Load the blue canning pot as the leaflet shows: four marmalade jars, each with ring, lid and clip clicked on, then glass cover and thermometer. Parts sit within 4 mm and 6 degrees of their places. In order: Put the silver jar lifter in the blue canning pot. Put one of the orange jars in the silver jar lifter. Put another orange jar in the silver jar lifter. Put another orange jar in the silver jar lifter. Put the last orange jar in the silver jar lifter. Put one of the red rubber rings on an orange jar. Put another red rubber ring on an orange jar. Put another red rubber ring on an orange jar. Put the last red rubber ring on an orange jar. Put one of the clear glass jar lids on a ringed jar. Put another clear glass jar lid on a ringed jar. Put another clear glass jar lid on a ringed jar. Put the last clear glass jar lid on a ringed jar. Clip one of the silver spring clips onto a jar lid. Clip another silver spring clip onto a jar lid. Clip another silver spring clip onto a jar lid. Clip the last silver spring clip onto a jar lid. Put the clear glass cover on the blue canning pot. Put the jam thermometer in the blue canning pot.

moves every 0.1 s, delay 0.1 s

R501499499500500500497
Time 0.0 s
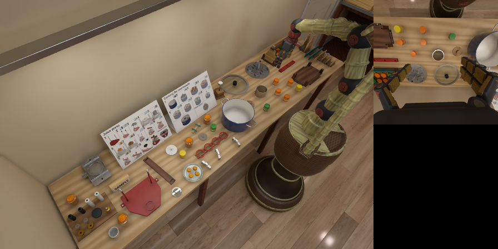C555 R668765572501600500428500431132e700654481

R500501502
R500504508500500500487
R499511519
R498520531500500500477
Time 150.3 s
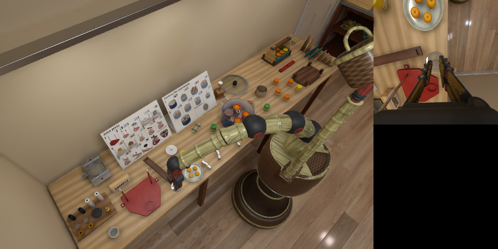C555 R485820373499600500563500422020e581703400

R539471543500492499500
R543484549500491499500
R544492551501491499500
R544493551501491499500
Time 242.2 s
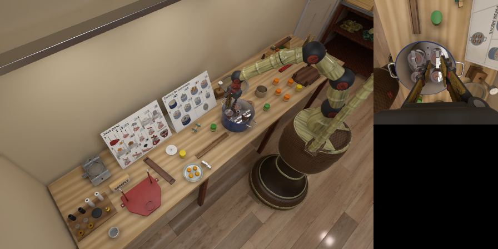C555 R574808504500600501425499566027e657677481

R475495444499471500500
R475501442499471500500
R475502443499471500500
R475504443499472500500
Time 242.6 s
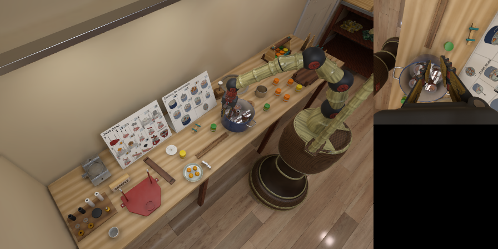C555 R564808483500600501406500534027e650680471

R475506443499472500500
R475507443499471501500
R475508443499471501500
R475508443499472501500
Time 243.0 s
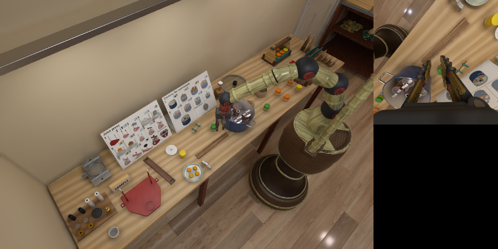C555 R551811455501600501401501486027e641687460

R475508443499472501500
R475508443499471501500
R476510444499471501500
R477517448499472501500
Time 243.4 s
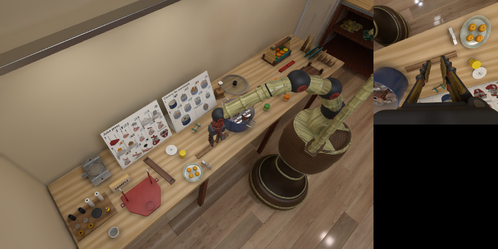C555 R540815433501600500413501450027e632698448

R480526455499474501500
R487536469499483501500
R494539484
R499531495
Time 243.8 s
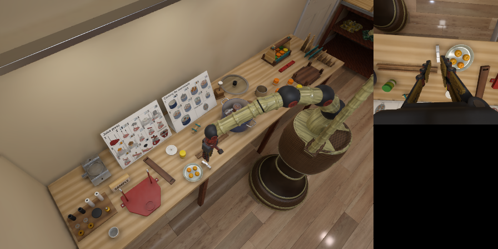C555 R532830416501600500433501426027e624713440

R501518499
R501507501
hold
R501499500
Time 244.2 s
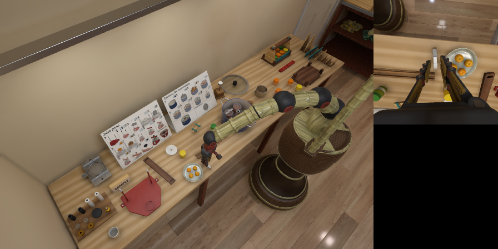C555 R532836415500600500432500426027e623716440

hold
R502500500
R502505502
R502511502
